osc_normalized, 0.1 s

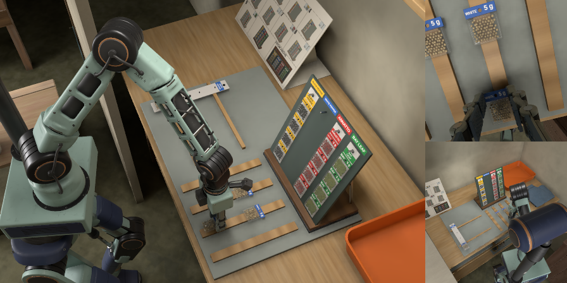R 437 -62 51, 0 1 -100, 31 -95 -1, 36. Base. Camera 416 -723 1303, 2 60 -80, 100 -7 -3

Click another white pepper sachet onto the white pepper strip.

[-0.031, 0.129, 0.026, 0.000, 0.000, 0.000, 0.55, 0.000, 0.000, 0.000]
